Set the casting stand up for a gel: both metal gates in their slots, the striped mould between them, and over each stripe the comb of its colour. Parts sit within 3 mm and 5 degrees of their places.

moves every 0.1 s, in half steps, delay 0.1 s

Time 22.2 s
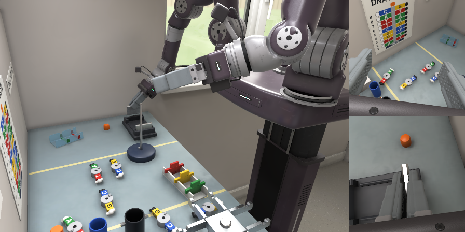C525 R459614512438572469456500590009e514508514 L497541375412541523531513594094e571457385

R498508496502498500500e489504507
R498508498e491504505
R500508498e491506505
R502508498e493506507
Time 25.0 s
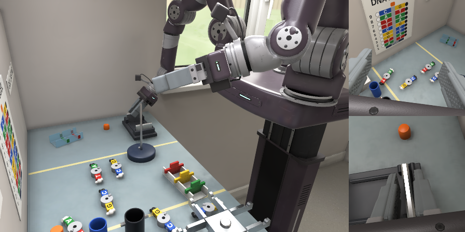C525 R458622512438572469455500589022e508513518 L497541375412541523531513594094e571457385

R495448493500498500500
R483444486498496500500
R455462467498490496500
R427486450497482494500
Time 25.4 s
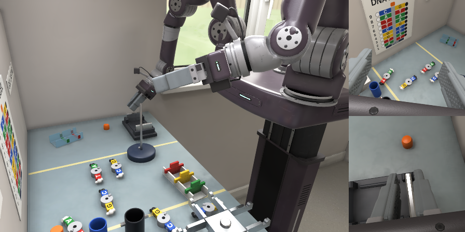C525 R457613510438572468454500589022e509506516 L497541375412541523531513594094e571457385

R410502440497480494500
R406508439499480494540
R406508437501480494540
R408508438503482494540
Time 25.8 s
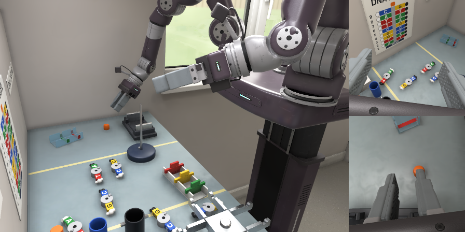C525 R437613498448575459442504581057e493508508 L497541375412541523531513594094e571457385

R408508440505484494528
R408508440506486497500
R408508442508486499500
R410508444508488499500
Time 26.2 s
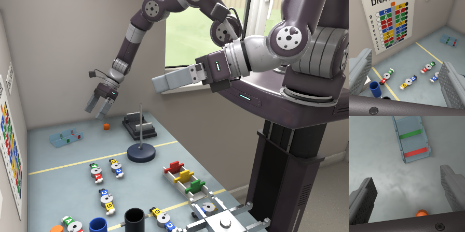C525 R420615487456578456434504575090e483512503 L497541375412541523531513594094e571457385

R413510446508490501500
R425512452506492501500
R450516464504496502500
R472516479502498502500
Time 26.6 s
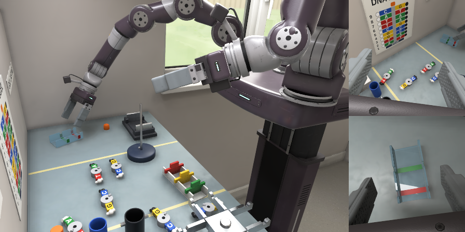C525 R402618476460581457428501569090e473521495 L497541375412541523531513594094e571457385

R491510491
hold
R502498500
hold
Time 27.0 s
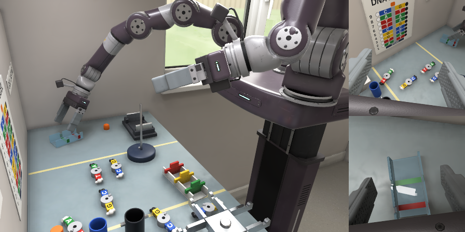C525 R399620473460581457427500569090e472525493 L497541375412541523531513594094e571457385

R500500498500500500486
R495510491
R490522483
R488536479
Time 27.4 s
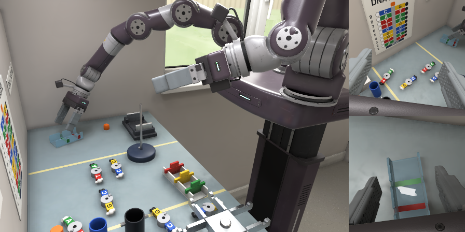C525 R398622472460581457427500568076e471528492 L497541375412541523531513594094e571457385

R488542481
R491534487
R497522494
R500508498
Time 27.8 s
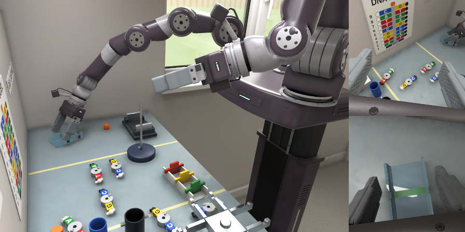C525 R395629469460581457427501568076e471536490 L497541375412541523531513594094e571457385

hold
hold
hold
R502498500500502500473
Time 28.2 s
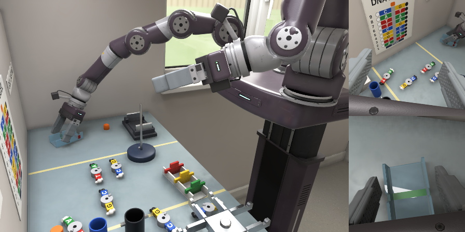C525 R395630468460581457427500569076e471538490 L497541375412541523531513594094e571457385

hold
hold
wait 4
R502480498
R502462498
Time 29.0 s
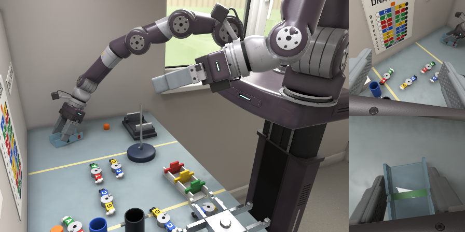C525 R395630469460581458428500569057e471537490 L497541375412541523531513594094e571457385

R506442501500504498500
R510432503498510496500
R516436504499520494500
R520450504497530490500
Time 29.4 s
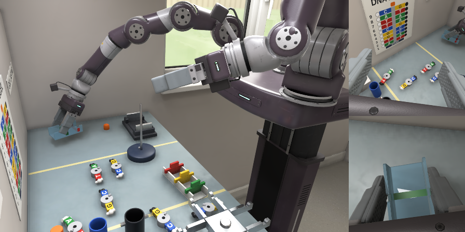C525 R395621469459581459430501572057e471527490 L497541375412541523531513594094e571457385

R524464505497534488500
R526472505499536488500
R525478507499536490500
R527480509499534490500
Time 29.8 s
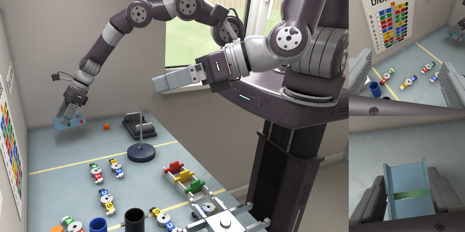C525 R400612470456584469452507587057e473511487 L497541375412541523531513594094e571457385

R531482511499534490500
R533484512499536490500
R535488512499536492500
R537490514501536492500
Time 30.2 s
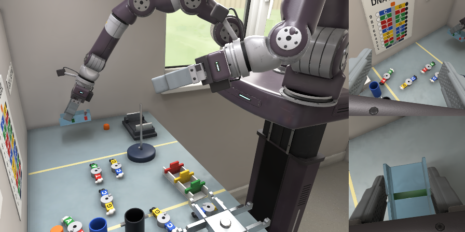C525 R405609472455587478473510596057e475505485 L497541375412541523531513594094e571457385

R540490517501536492500
R542490517501536492500
R546490519503536494500
R548492521503536494500
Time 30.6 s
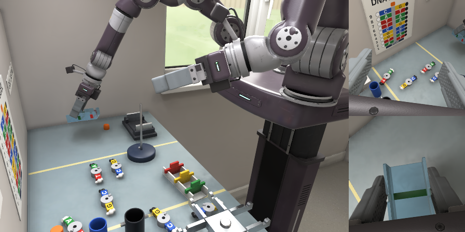C525 R413607476456589491502511599057e479497482 L497541375412541523531513594094e571457385

R550492522502536496500
R552492522502536496500
R554492524504536496500
R555494526506536497500
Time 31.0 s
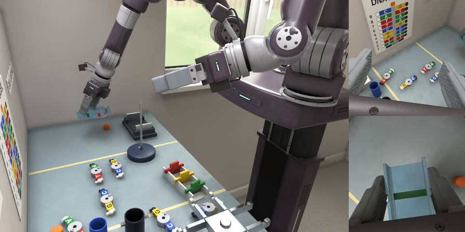C525 R423605481458590504528509596057e485493480 L497541375412541523531513594094e571457385

R557494528506536499500
R559494531506538501500
R563494531506536501500
R565496531508536501500
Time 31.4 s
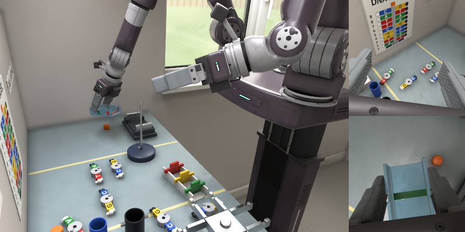C525 R435604487461590519552505585057e492491479 L497541375412541523531513594094e571457385

R565496533510536503500
R567498535510536503500
R568502538510536505500
R570506538511534505500
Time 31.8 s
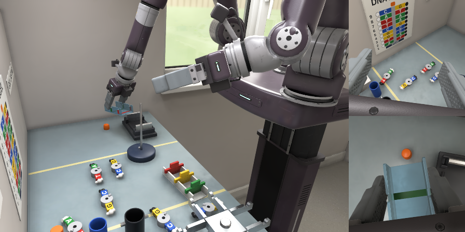C525 R448604494466588534572502569057e499491478 L497541375412541523531513594094e571457385

R570510538513534506500
R568516538513532506500
R557526530510528505500
R542534521508520505500
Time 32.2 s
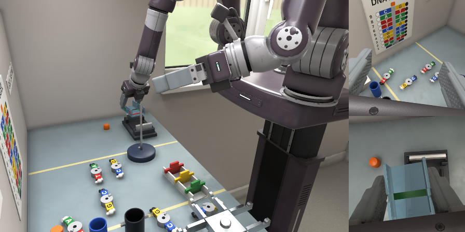C525 R462607501471583549586500551057e503495477 L497541375412541523531513594094e571457385

R523530511
R508520505
hold
R502502500
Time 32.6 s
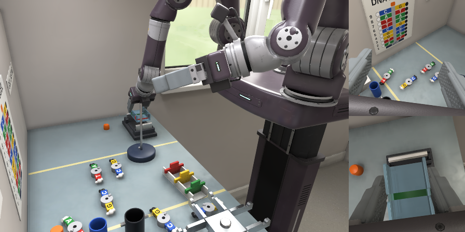C525 R466612503473581552589500545057e502499476 L497541375412541523531513594094e571457385

hold
hold
R502498502
R500500504
R499502508
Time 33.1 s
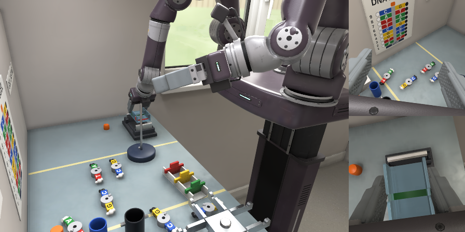C525 R466613504473581552589500545057e502499477 L497541375412541523531513594094e571457385

R499504508
R501504508
R501502508502500498500
R499502508
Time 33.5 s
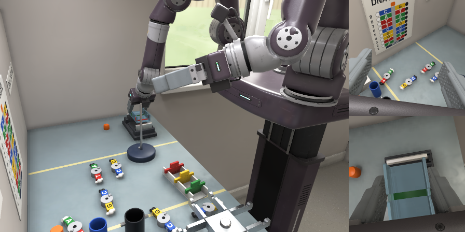C525 R466614505474581553589500545057e501500478 L497541375412541523531513594094e571457385

R499502508
R499504506
R502508502
R502510500
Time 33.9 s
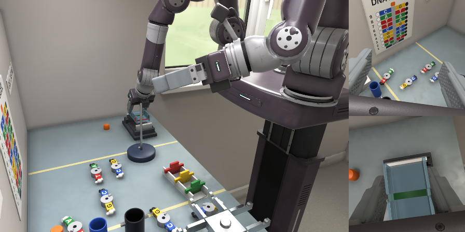C525 R465615507474581553589499545057e501501478 L497541375412541523531513594094e571457385

R502510500
R500508500e490508499
R500508500e486508498
R502510500e488510499
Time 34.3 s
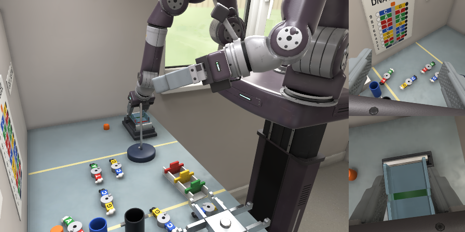C525 R465617507474581553589499545057e499503478 L497541375412541523531513594094e571457385

R502510500e492510499
R502510500
R502510500
R502510500
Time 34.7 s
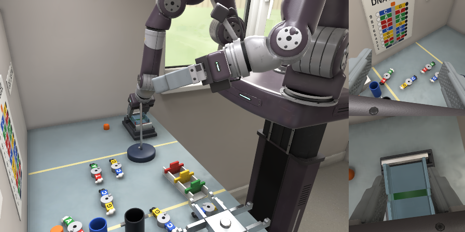C525 R465619507474581553589499545057e498505478 L497541375412541523531513594094e571457385

R502508498
R502510498
R502510500
R502510500
